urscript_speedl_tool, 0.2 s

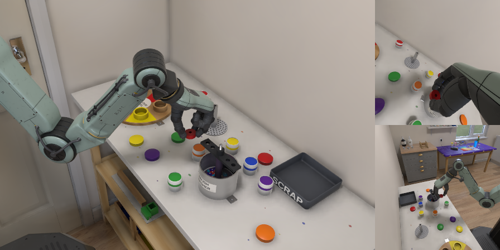R 21 625 779, -1 100 -1, 87 1 48, 22, tips 20 33 148, 31 75 150, 7 73 150, -14 52 67. Base. Camera 796, 1 61 79, 100 -2 0

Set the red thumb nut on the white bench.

speedl(in_tool([0.122, -0.079, 0.166, 0.05, -0.01, 0.16]), a=5)
rq_move(238)
set_thumb([0.000, 0.000, 0.000])
set_index([0.000, 0.000, 0.000])
set_middle([0.000, 0.000, 0.000])
set_ring([0.000, 0.000, 0.000])
set_base([0.000, 0.000, 0.00])
